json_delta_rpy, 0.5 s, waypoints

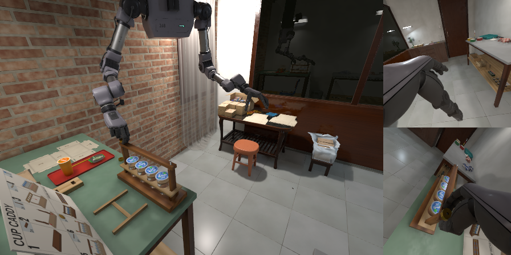R 386 -411 1006, -3 -3 -100, 94 33 -4, 32, tips 15 23 124, 23 70 125, 5 71 126, -11 40 66, -27 38 59. L 457 353 1050, 44 -22 -87, -75 -62 -23, 96, tips 15 12 123, 26 -105 124, 5 -106 125, -16 -106 122, -40 -102 103. Base. Camera 1192 -435 1380, -82 40 -40, 45 89 -3

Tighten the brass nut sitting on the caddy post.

{"right": {"position": {"x": 0.1, "y": -2.5, "z": 2.3}, "rotation": {"roll": 2.3, "pitch": 0.0, "yaw": 60.9}, "grip": 0.33, "thumb": {"thumb_x": 0.1, "thumb_y": -0.2, "thumb_z": 0.0}, "index": {"index_x": -0.1, "index_y": 0.1, "index_z": 0.0}, "middle": {"middle_x": 0.0, "middle_y": 0.7, "middle_z": 0.1}, "ring": {"ring_x": -0.1, "ring_y": 0.0, "ring_z": 0.1}, "little": {"little_x": 0.0, "little_y": 0.0, "little_z": 0.1}}, "left": {"position": {"x": 0.2, "y": 0.1, "z": 0.1}}}
